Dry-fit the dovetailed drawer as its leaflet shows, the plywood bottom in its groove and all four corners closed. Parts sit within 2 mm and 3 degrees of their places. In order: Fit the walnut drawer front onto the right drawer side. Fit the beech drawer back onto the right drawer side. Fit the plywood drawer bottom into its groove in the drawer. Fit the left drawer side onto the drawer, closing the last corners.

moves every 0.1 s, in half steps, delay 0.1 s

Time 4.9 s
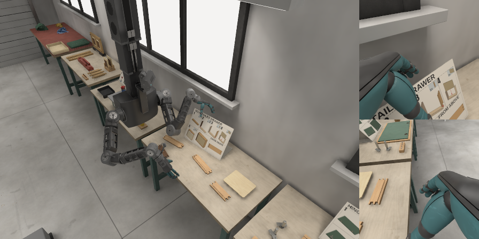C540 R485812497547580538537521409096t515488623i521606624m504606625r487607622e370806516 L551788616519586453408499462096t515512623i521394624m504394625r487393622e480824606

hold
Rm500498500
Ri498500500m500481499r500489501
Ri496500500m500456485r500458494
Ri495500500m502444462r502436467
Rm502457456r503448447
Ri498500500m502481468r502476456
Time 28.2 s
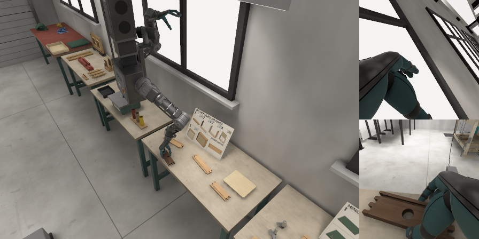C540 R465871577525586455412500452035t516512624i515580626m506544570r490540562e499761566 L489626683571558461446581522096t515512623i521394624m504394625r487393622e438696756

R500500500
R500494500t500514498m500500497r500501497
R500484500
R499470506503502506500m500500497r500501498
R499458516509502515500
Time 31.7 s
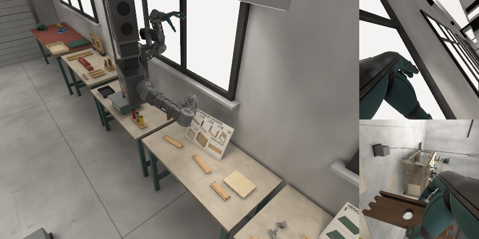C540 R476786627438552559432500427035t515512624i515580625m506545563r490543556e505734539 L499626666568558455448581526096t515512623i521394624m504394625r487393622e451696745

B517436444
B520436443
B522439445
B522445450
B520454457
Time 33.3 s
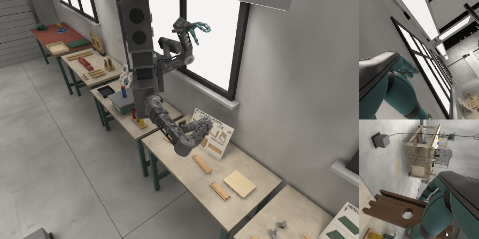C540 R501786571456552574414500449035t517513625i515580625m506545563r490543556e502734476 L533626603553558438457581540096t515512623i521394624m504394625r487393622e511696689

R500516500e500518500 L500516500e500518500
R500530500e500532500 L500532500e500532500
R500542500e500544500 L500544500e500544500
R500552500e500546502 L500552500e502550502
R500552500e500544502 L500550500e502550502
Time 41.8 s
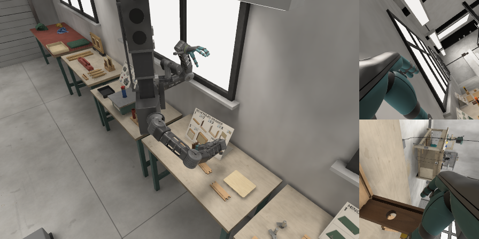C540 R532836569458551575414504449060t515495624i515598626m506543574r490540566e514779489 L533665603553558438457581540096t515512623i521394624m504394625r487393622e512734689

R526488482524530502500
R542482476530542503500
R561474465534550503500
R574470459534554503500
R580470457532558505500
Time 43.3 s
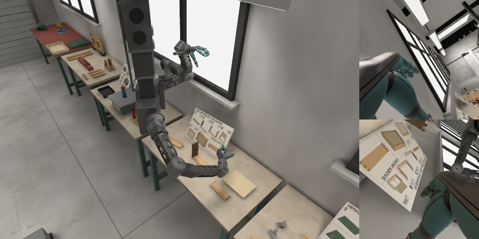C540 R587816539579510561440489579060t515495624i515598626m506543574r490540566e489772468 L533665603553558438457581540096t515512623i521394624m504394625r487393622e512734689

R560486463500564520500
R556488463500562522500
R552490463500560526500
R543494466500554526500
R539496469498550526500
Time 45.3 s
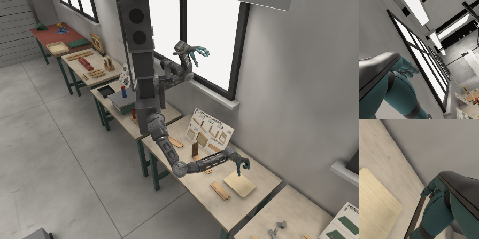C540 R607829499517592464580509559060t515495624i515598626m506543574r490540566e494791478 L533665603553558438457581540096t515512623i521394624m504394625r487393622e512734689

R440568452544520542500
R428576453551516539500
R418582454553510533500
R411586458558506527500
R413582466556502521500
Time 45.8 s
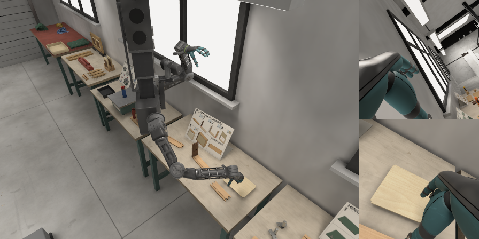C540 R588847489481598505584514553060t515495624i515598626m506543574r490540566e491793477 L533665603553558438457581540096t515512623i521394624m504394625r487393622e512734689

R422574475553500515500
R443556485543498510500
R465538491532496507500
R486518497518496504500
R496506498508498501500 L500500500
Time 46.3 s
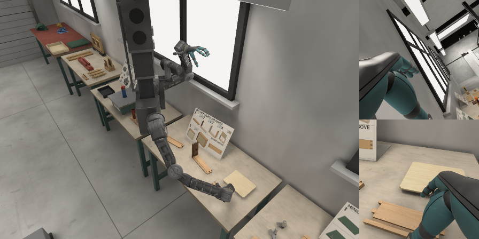C540 R573862485471587541582501557060t515495624i515598626m506543574r490540566e487800480 L533665603553558438457581540096t515512623i521394624m504394625r487393622e512734689

hold
hold
R500502500t500501500
R496514502t500505500i500496500
R491528505
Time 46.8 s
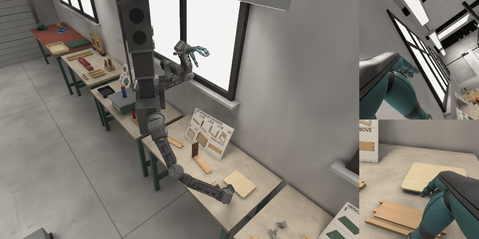C540 R572862485470586542582500558060t515496625i515598626m506543574r490540566e489801481 L533665603553558438457581540096t515512623i521394624m504394625r487393622e512734689

R489534505t500504500
R494532503t500504500i500497500
R498524502t500504500i500497500
R500516502t500504500
Rt500504500i500497500
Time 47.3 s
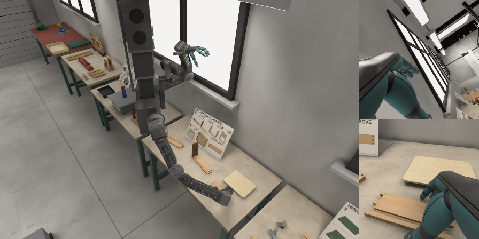C540 R571870486470586542582500558050t515503625i515592626m506543574r490540566e489803483 L533665603553558438457581540096t515512623i521394624m504394625r487393622e512734689

Rt500504500i500497500
Rt500504500
Rt500504500i500497500
Rt500504500i500497500
hold
R498500498t500503500i500497500
Rt500503500i500497500
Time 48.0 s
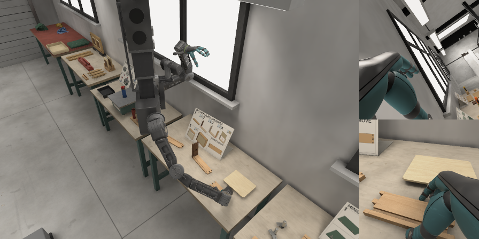C540 R571870486470586542582500558039t515510625i515586626m506543574r490540566e489803483 L533665603553558438457581540096t515512623i521394624m504394625r487393622e512734689

Rt500503500i500497500
Rt500503500i500497500
Rt500503500i500501500
Rt500501500i500498500
Rt501506499i501493499m500500498r500500498
Rt501511499i501487499m500500497r500500497
Rm500500497
Rt501514498i501487499m500500497r500500497
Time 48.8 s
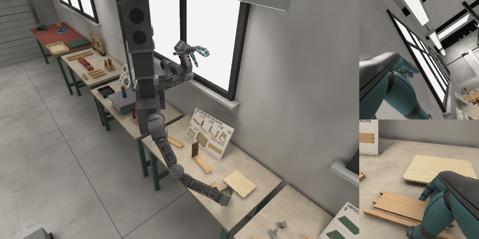C540 R571870486470586542582500558034t515514624i515582625m506543572r490540563e489803483 L533665603553558438457581540096t515512623i521394624m504394625r487393622e512735689

Ri501487499m500500497r500500497
Rm500500497
Ri501486499m500500497r500501497
hold
Rm500500497r500501497
R500496500
R500486500m500500497r500501498
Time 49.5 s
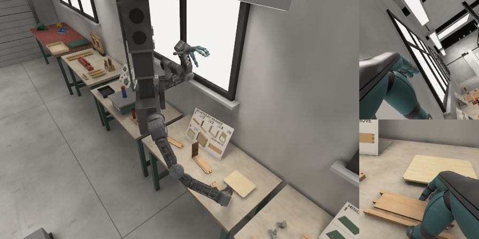C540 R571870486470586542582500558034t515514624i515582625m506544567r490541558e489803483 L533665603553558438457581540096t515512623i521394624m504394625r487393622e512734689

R502474502496498502500
R503464506488492505500
R505454516477488506500m500501499r500501499
R505446533467484505500
R502446546458482500500
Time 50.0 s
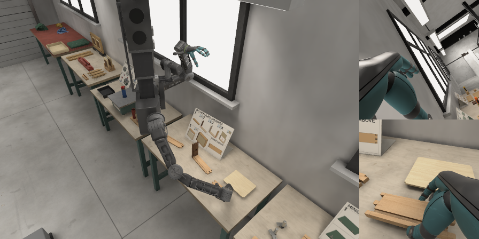C540 R571863487466588533579507561034t515514624i515582625m506544564r490542556e487801480 L533665603553558438457581540096t515512623i521394624m504394625r487393622e512735689

R499450556450484495500
R492458562449488491500
R486464565449492489500
R482466565449494485500
R480468564449496481500
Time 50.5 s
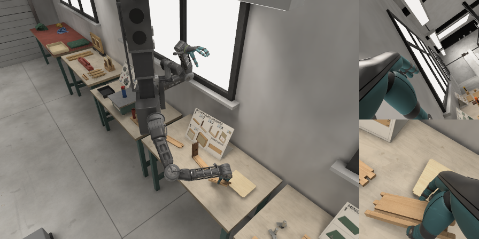C540 R570852499468594489573531561034t515514624i515582625m506545563r490543556e482792472 L533665603553558438457581540096t515512623i521394624m504394625r487393622e512735689

R478470562450496477500
R476472562450496475500
R472474562452496474500
R470476564455494470500
R468476563459492464500
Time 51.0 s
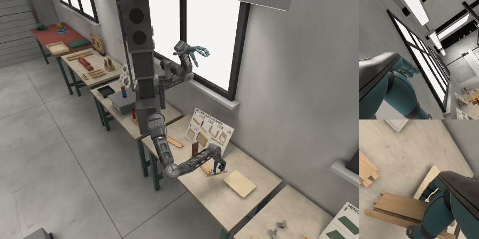C540 R565844513487584448578541547034t515514624i515582625m506545563r490543556e482790471 L533665603553558438457581540096t515512623i521394624m504394625r487393622e512734689

R464478563463490460500
R460482561468488457500
R458488558472486453500
R461494553482484452500
R468504543492486455500t499513499
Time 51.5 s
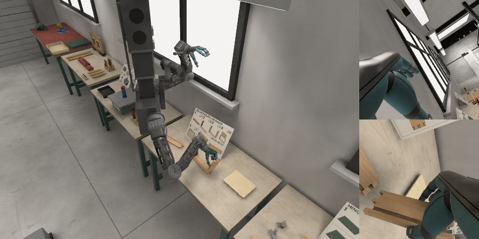C540 R557839528520563425587525543034t516514624i515582625m506545563r490543556e481798475 L533665603553558438457581540096t515512623i521394624m504394625r487393622e512734689

R477512528497488464500
R487518515500492474500
R493514505502494482500
R498508502
hold
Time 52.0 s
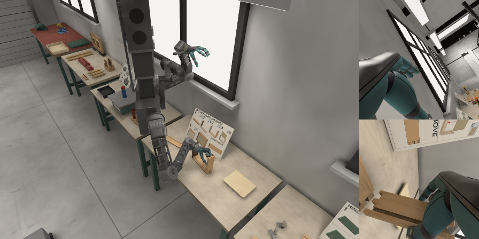C540 R552841535543552426586501551034t514514625i515582625m506545563r490543556e475801475 L533665603553558438457581540096t515512623i521394624m504394625r487393622e512734689

hold
hold
R501508494500502500500
R503516488
R501518490500502500500
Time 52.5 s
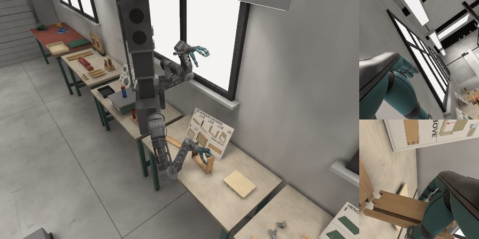C540 R552842535544551426586500551034t514514625i515582625m506545563r490543556e475801475 L533665603553558438457581540096t515512623i521394624m504394625r487393622e512734689

R500512496
R500506500t501514498
hold
R500500500
hold
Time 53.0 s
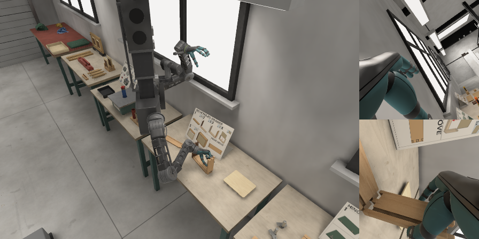C540 R552845533543551426587500550034t515514624i515582625m506545563r490543556e474801475 L533665603553558438457581540096t515512623i521394624m504394625r487393622e512734689

hold
R500500500
R500502500
R500504500
R500506500
R500506500
R500504500
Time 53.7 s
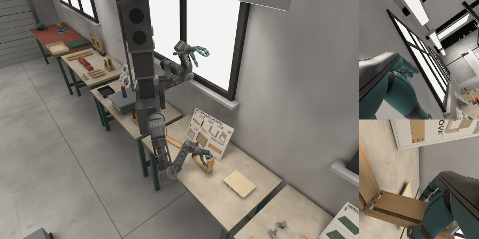C540 R552845533543551426587500550034t515514624i515582625m506545563r490543556e474801475 L533665603553558438457581540096t515512623i521394624m504394625r487393622e512734689

R500506500
R500508500
R500512500
R500512500
R500512500
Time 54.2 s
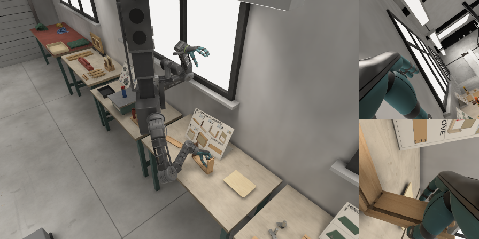C540 R552847533543551426587500550034t515514624i515582625m506545563r490543556e474802476 L533665603553558438457581540096t515512623i521394624m504394625r487393622e512734689

R498510502
hold
R500500500
R500498498
Rt504514499
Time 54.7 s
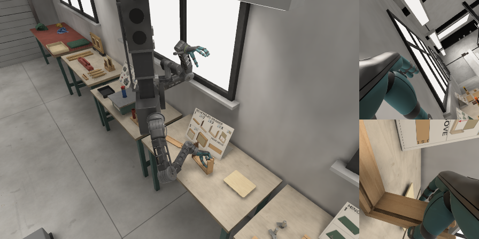C540 R552849534543551426587500550034t513514624i514582625m506545563r490543556e473803476 L533665603553558438457581540096t515512623i521394624m504394625r487393622e512734689

R500500500
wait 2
Rt501511498i501489499
Rt500504500i500496500
Rt500499500i500501500
Rt500497500i500503500
Rt500495500i500505500
Rt501489500i501510500m500499505r500498504
Rt501491500i501506500m500498507r500497506
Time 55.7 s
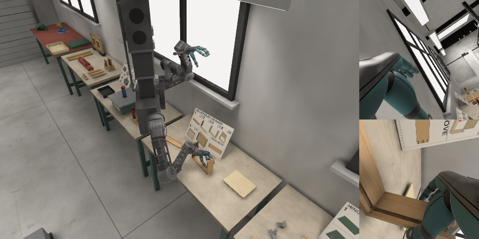C540 R552849533543551426587500550040t514510625i514586626m506545563r490543556e474803476 L533665603553558438457581540096t515512623i521394624m504394625r487393622e512735689

Ri500503500m500498507r500498508
Rt500499500i500499500m500500506
Rm500501504r500500504
Rm500501503
Rr500500502
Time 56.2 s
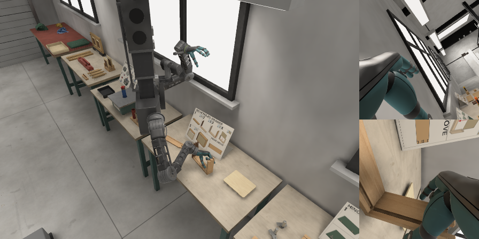C540 R552849533543551426587500550049t515503625i515591626m506543573r490540565e474803476 L533665603553558438457581540096t515512623i521394624m504394625r487393622e512734689

Rm500500501
hold
R498496504
R493492509
R488484519
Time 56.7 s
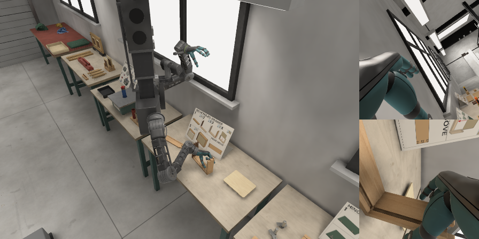C540 R552848534543551426587500550049t515503625i515591626m506543574r490540566e474803476 L533665603553558438457581540096t515512623i521394624m504394625r487393622e512734689

R485476527
R483466535
R481462536
R483470529
R488482517
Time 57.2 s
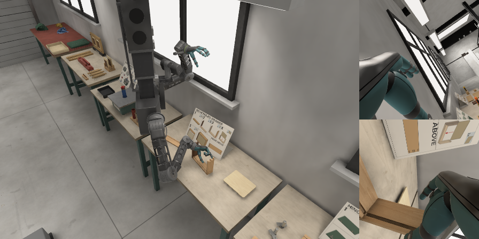C540 R548841541543551426587500550049t515503625i515591626m506543574r490540566e474807479 L533665603553558438457581540096t515512623i521394624m504394625r487393622e512734689

R495492508
R498496504
hold
R500500500
hold
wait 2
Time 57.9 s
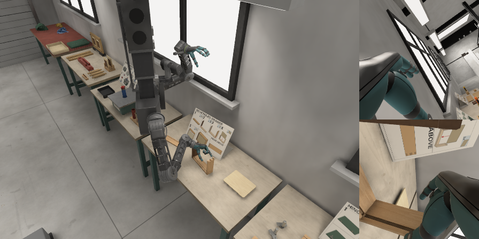C540 R546839543543551426587500550049t515503625i515591626m506543574r490540566e475808481 L533665603553558438457581540096t515512623i521394624m504394625r487393622e512734689

hold
Rt500499500i501502500m500500503
Rt500494500i503507500m499504520
Rt500489499i506512499m499525542
Rt500487499i506512499m500549546
Rt500490499i506508499m501558531
Rm501540511
